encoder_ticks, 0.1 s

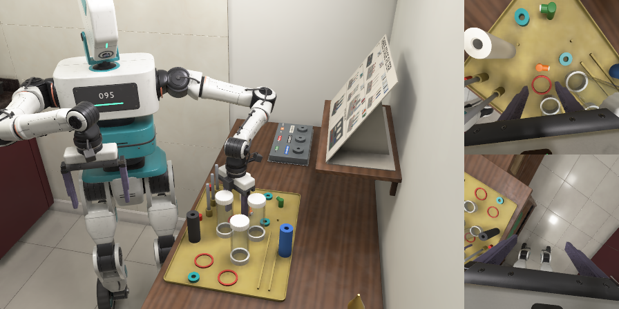R joints 95 7 -75 70 -91 107 -117, 508 -15 252, 0 0 -100, 0 -100 0, 128. L joints 41 74 -52 111 76 -86 154, 385 387 41, 0 0 -100, 85 52 0, 71. Torso joints 389. Base. Camera 1506 185 985, -84 14 -53, 18 98 -1
3129,2131,1198,2839,1014,3261,714,128,2517,2894,1460,3313,2912,1074,3805,71,389,0,0,2048

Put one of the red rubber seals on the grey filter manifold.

3129,2131,1198,2839,1014,3261,715,128,2510,2892,1457,3310,2905,1084,3805,71,389,0,0,2048
